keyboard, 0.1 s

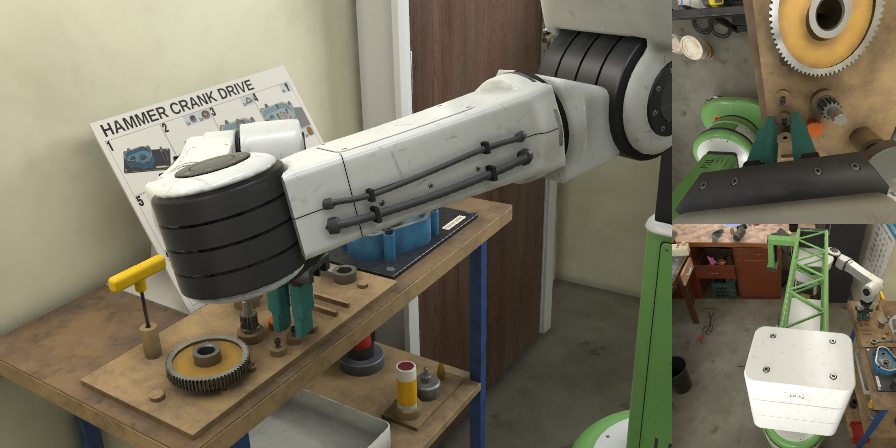R -89 478 832, 0 100 0, -87 0 49, 21. Base. Camera 1376, -3 38 92, 100 7 0

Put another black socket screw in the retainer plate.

> x21
